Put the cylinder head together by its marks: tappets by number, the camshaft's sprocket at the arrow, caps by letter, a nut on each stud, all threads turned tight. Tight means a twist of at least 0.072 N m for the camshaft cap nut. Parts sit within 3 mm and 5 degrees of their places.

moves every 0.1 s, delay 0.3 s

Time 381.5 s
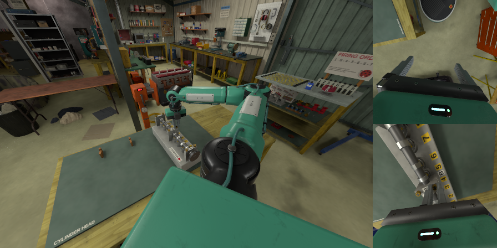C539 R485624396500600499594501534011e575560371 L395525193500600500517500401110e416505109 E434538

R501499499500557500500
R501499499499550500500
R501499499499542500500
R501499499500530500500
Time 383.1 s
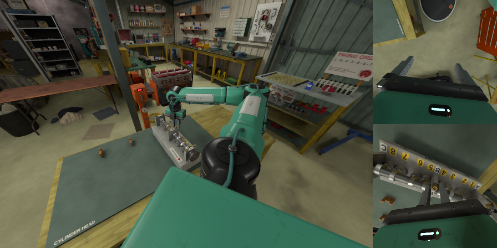C539 R485624397500600500596500471022e575561371 L395525193500600500517500401110e415505109 E434538

R501499498500442500500
R501499498500442501500e500502500 Le499499501
R501499499501442501500
R500499500501443501500
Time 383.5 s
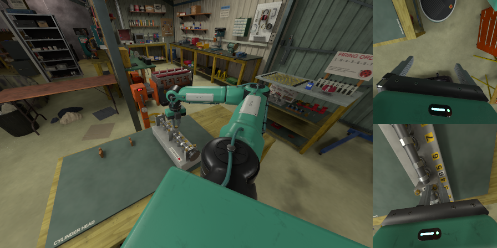C539 R485624397500600499586500551022e574560371 L395525193500600500517500401110e415505109 E434538

R501500499500442500500
R500499499500442500500
R501498499500442500500e499503501 Le498500501
R501498498500443500500 Le502497500
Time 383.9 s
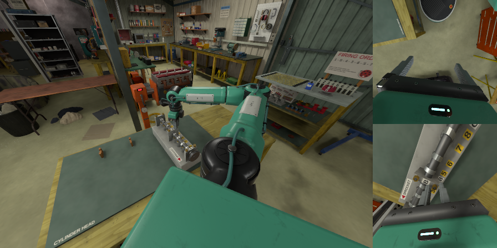C539 R485624397500600500529500596022e575560371 L395525193500600500517500401110e415505109 E434538

R501498499501442500500
R501500499501442500500
R501499499500442500500
R500499498500442500500
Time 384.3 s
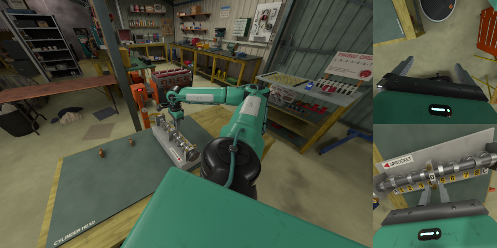C539 R486624397500600499449501586022e575561371 L395525193500600500517500401110e415505109 E434538

R500499498500443500500e499501502
R500499499500442500500
R501499499500445500500
R501499499500455500500
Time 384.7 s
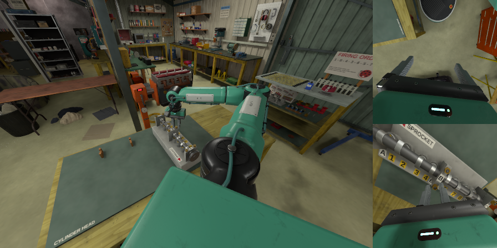C539 R486624397500600500401500510022e575560371 L395525193500600500517500401110e416504109 E434538

R501499499500467500478
R500499499501483500500
R500499499501494500500
R501499499500499500500
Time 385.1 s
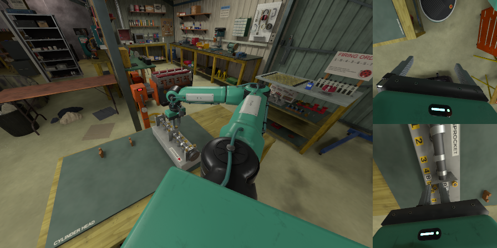C539 R486624396500600499421499438022e575560371 L395525193500600500517500401110e416504109 E434538

hold
hold
hold
hold
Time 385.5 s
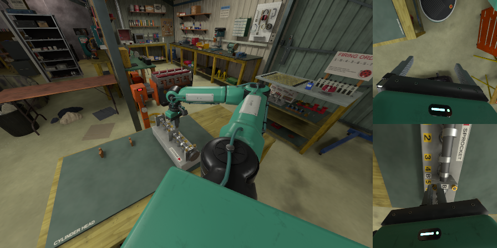C539 R485624397500600500432500427012e574560371 L395525193500600500517500401110e416504109 E434538

R501499499500515500500e500504500 Le499499501
R501499499500532500500
R501499499500546500500
R501499499500553500500
R501499499500557500500
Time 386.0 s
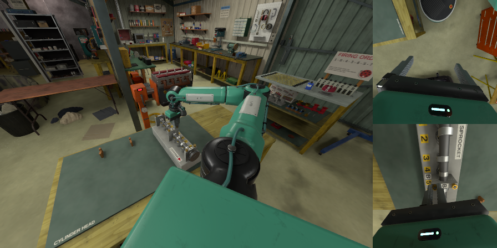C539 R485624397500600499426500432011e575560371 L395525193500600500517500401110e416504109 E434538

R501499499500558500500
R501499499500558500500e499502502
R501499499500558500500
R501499499500558500500
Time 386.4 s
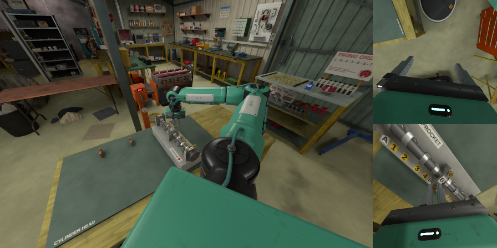C539 R485624397500600500400500509011e575560371 L395525193500600500517500401110e416504109 E434538

R501499499500557500500
R501499499500557500500e499502500 Le499499501
R501499499500557500500
R501499499500558500500
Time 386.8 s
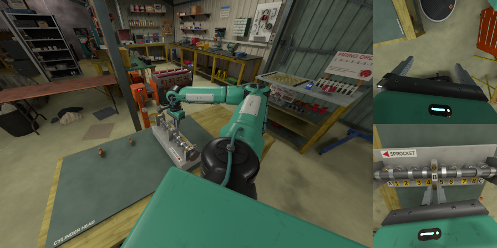C539 R486624397500600500440500580011e575560371 L395525193500600500517500401110e416504109 E434538

R501499499500558500500
R501499499500557500500
R501499499500558500500e500502500 Le499499501
R501499499500558500500
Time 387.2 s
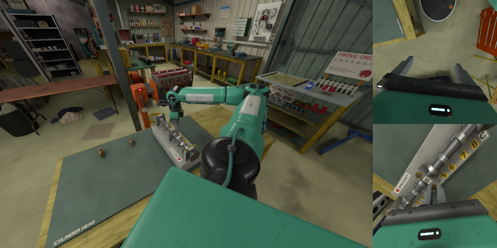C539 R486624397500600500518500598011e575560371 L395525193500600500517500401110e416504109 E434538

R501499499500558500500
R501499499500558500500
R501499499500557500500
R501499499500558500500e499502501
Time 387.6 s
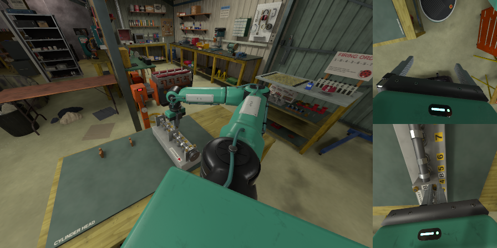C539 R486624396500600500579500562011e575561371 L395525193500600500517500401110e416504109 E434538

R501499499500557500500
R501499499500558500500
R501499499500557500500
R501499499500551500500
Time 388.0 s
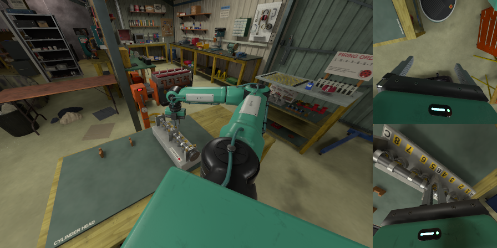C539 R485624397500600499596500473011e575560371 L395525193500600500517500401110e416504109 E434538

R501499499500542500500e499503501 Le499499501
R501499499500530500500
R501498499500518500511
R501498499500506500500
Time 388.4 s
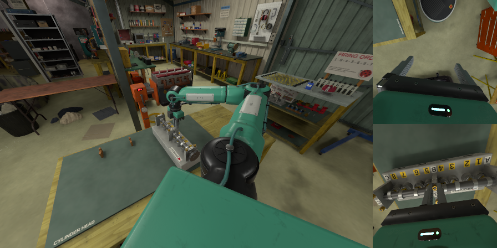C539 R485624397500600500551500414011e575559371 L395525193500600500517500401110e416504110 E434538

R501498499500494500500
R501499499500473500500
R500499499500454500500
R500499499500445500500
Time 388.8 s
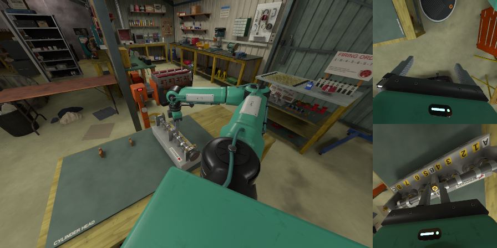C539 R486624397500600500532500405022e575561371 L395525193500600500517500401110e416504109 E434538

R500499499500443500500e499502501 Le499499501
R501499499501442500500
R501499499501442500500
R501499498500442500500
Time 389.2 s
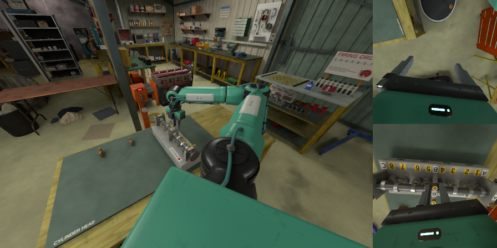C539 R485624397500600499582500443022e575560371 L395525193500600500517500401110e416504109 E434538

R500499498500442500500
R500498499500442500500e499502500 Le499500500
R501499499500443500500
R500499499500442501500
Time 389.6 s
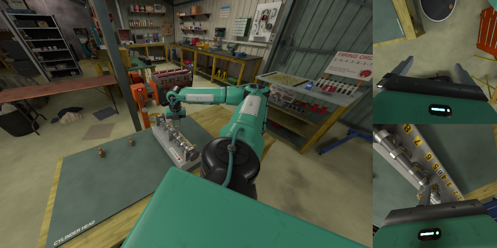C539 R486624396500600499597500523022e574560371 L395525193500600500517500401110e416504109 E434538

R501499499500443501500
R501498499501442500500
R501499499501443500500e499501502
R500499499500443500500
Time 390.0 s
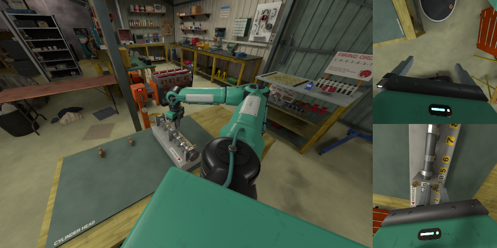C539 R485625396500600499557501582022e574561371 L395525193500600500517500401110e416505109 E434538

R501499499500442500500
R501499499500442500500
R501499499500442500500e499503500 Le499499501
R500498499500443500500
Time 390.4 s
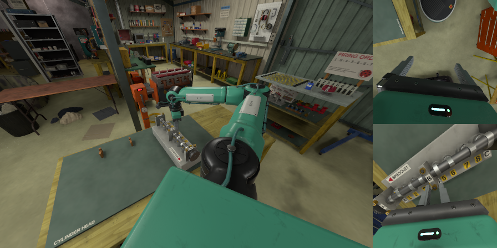C539 R485624397500600500468500595022e574560371 L395525193500600500517500401110e416504109 E434538

R500498499500442501500
R501499498500443500500
R501499499501442500500
R500499499501442500500
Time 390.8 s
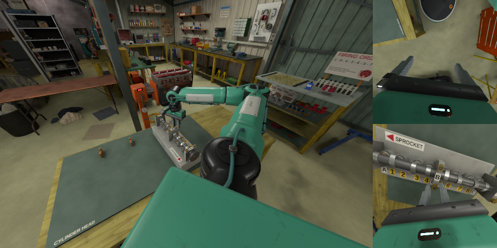C539 R485624397500600500409500540022e574561371 L395525193500600500517500401110e416505109 E434538

R500499499500444500500e499503501 Le499500500
R501499498500454500500
R501499499500468500478
R501500499500483500500
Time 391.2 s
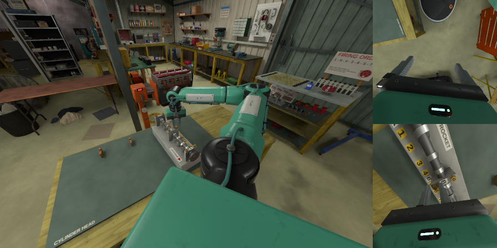C539 R485624397500600500405500469022e575560371 L395525193500600500517500401110e416505109 E434538

R500500499500493500500
hold
hold
hold
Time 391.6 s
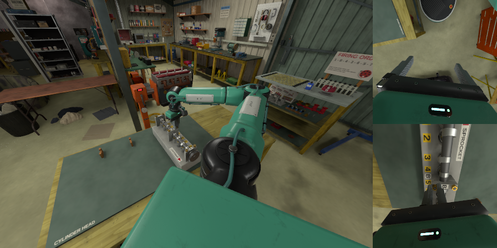C539 R485625397500600499432499427012e575561371 L395525193500600500517500401110e415505109 E434538

hold
R501499499500516500500
R501499499500533500500
R501499499500544500500
R501499499500550500500
R501499499500553500500e499501502
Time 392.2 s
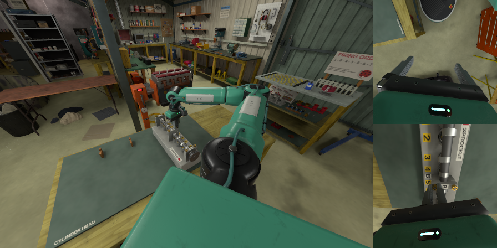C539 R485625397500600499427499432011e575561371 L395525193500600500517500401110e415505109 E434538

R501499499500553500500
R501499499500553500500
R501499499500554500500
R501499499500553500500e498503501 Le499499501
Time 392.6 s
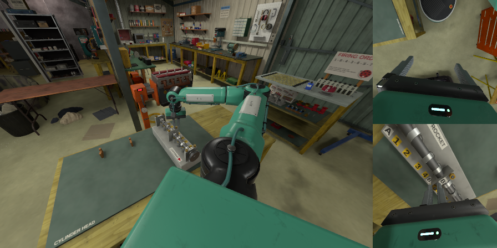C539 R485625397500600500400500494011e575560371 L395525193500600500517500401110e416505109 E434538

R501499499499554500500
R501499499499553500500
R501499499500553500500
R501499499500553500500
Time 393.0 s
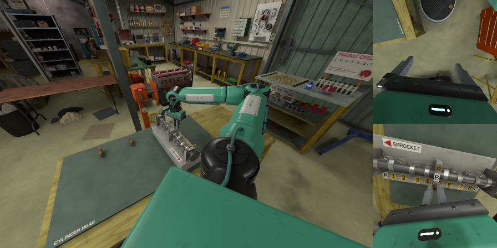C539 R485625397500600500424500565011e575560371 L395525193500600500517500401110e416505109 E434538

R501499499500553500500
R501499499500553500500e499502502
R501499499500554500500
R501499499500553500500
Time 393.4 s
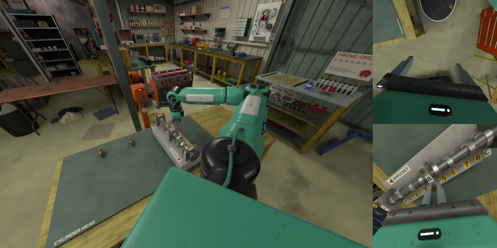C539 R485625397500600500491500600011e575560371 L395525193500600500517500401110e416505109 E434538

R501499499499553500500
R501499499499554500500e498502501 Le499499501
R501499499500554500500
R501499499500553500500
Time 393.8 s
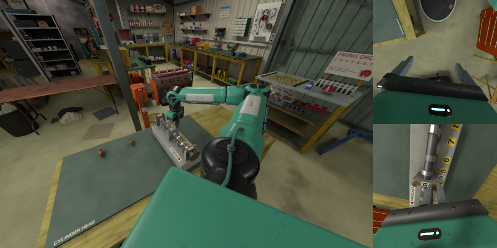C539 R485624396500600500562500578011e575560371 L395525193500600500517500401110e416505109 E434538

R501499499500553500500
R501499499500553500500
R501499499500553500500e499503501 Le499499501
R501499499500554500500
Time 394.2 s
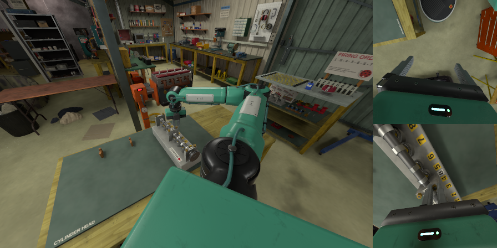C539 R485625396500600500599500513011e575560371 L395525193500600500517500401110e416505109 E434538

R501499499499553500500
R501499499499547500500
R501499499500538500500
R501499499500530500500
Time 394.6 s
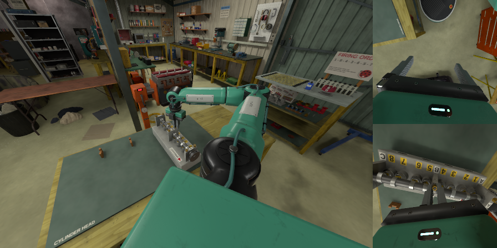C539 R486625397500600500586500448011e575561371 L395525193500600500517500401110e415505109 E434538

R501499499500522500500
R501499499500515500500
R501499499500510500500
hold
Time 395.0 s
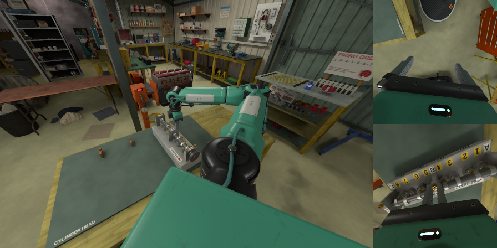C539 R485625397500600500534500406011e575561371 L395525193500600500517500401110e415505109 E434538

hold
R501499499500501500500
hold
R501499499500501500510
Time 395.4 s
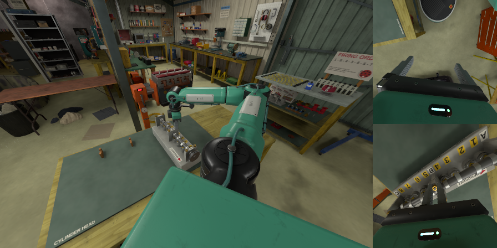C539 R486625397500600500520500402012e575560371 L395525193500600500517500401110e415505109 E434538

hold
hold
R500498499
R500497499
R500493499
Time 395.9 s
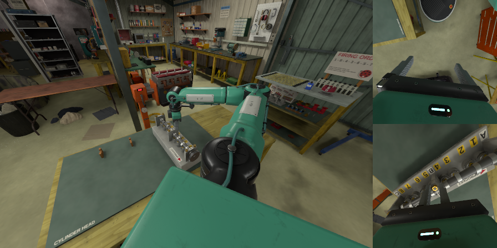C539 R486625397500600500520500402022e575560371 L395525193500600500517500401110e415505109 E434538

R501487499
R500474498e500503500
R500467497
R500475498
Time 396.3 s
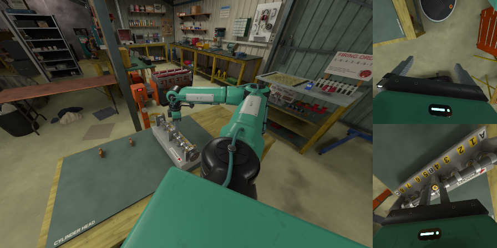C539 R486623397500600499519499402022e575560371 L395525193500600500517500401110e415505109 E434538

Re498494500
Re498490501 Le499498499
hold
Re499491501 Le499502501
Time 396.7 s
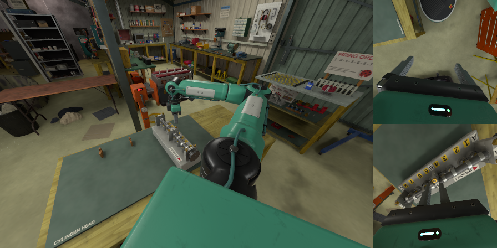C539 R485613396499600500519500402022e575561371 L395525193500600500517500401110e415505110 E434538

Re498489500
R501499498e498488500
Re499491500
Re498489500
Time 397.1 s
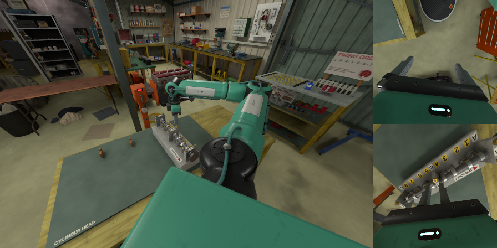C539 R485614396500600500519500402022e575558371 L395526193500600500517500401110e415505109 E434538

Re498489500
Re498489500
Re498490500
Re497488500
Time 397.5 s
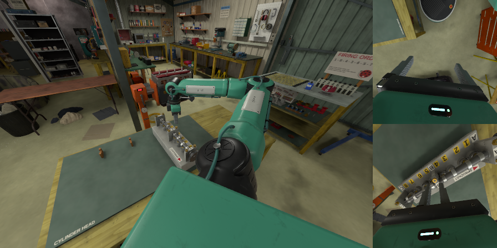C539 R485613396500600500519500402022e575553370 L395525193500600500517500401110e415505109 E434538

Re496487500
Re498485499
Re497485499
Re496484499
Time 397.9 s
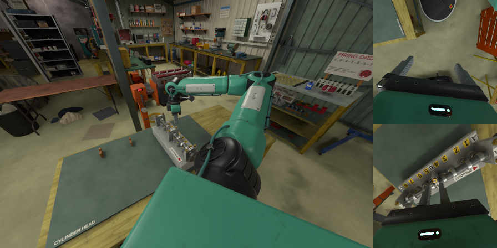C539 R485613396500600500519500402022e574548370 L395525193500600500517500401110e415505109 E434538

Re494482499
Re495480498
Re493479498
Re491478498
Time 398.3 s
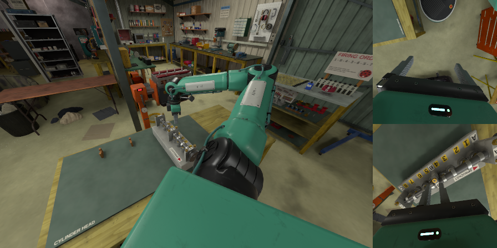C539 R485613396500600500519500402022e573541370 L395525193500600500517500401110e415505109 E434538

Re490475497
Re488473496
Re487473496
Re485473495
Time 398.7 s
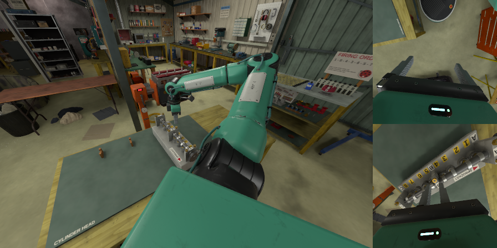C539 R485613396500600500519500402022e570532369 L395525193500600500517500401110e415505109 E434538

Re483472495
Re481472494
R499495497500500500540e481472493
R494480490500500500540e488476490
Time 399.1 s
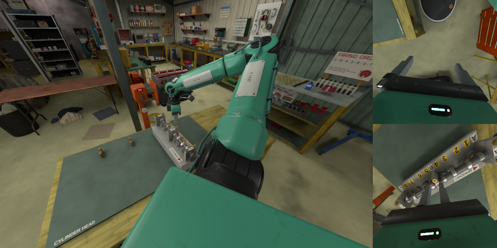C539 R485613396500600500519500402022e565520367 L395525193500600500517500401110e415505109 E434538

R487466481500500500540
R480466471500500501532
R476474464e487482493
R474481462e479480494
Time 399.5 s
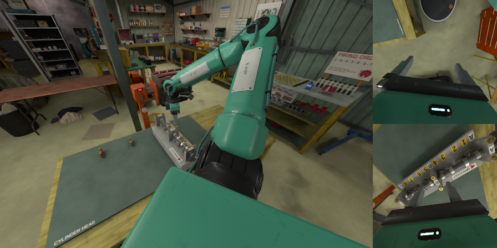C539 R484610395500600500519500402058e559509363 L395525193500600500517500401110e415505109 E434538

R474485464e478482495
R478489470e481488496
R483490476e486492498
R490493484e490496499
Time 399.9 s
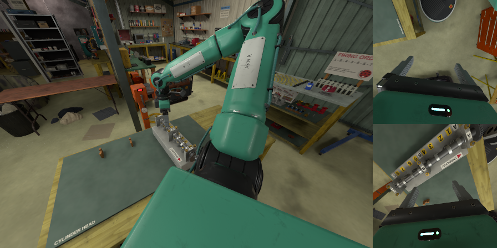C539 R473599380500600500519500402090e554500359 L395526193500600500517500401110e415505109 E434538

R495495490e494498500
R498498495
hold
hold
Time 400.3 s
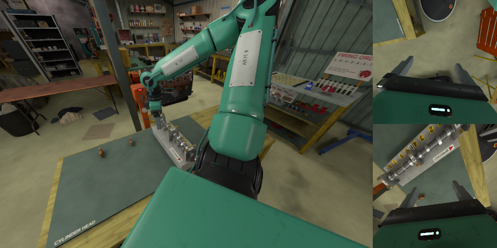C539 R467595371500600500519500402090e548496358 L395525193500600500517500401110e416505109 E434538

hold
hold
hold
hold
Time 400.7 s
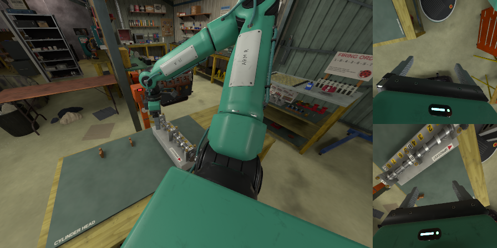C539 R466595371500600500519500402090e547495358 L395525193500600500517500401110e415505109 E434538

hold
hold
hold
hold
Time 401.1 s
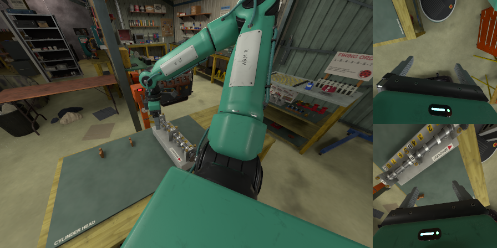C539 R466595371500600500519500402090e547496358 L395525193500600500517500401110e415505109 E434538

hold
hold
hold
hold
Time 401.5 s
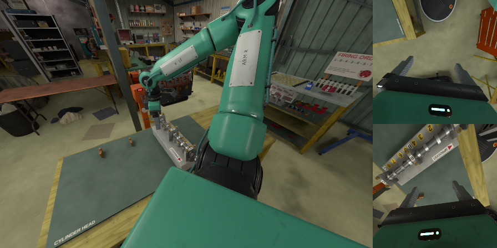C539 R466595371500600500519500402090e547496358 L395525193500600500517500401110e415505109 E434538

done
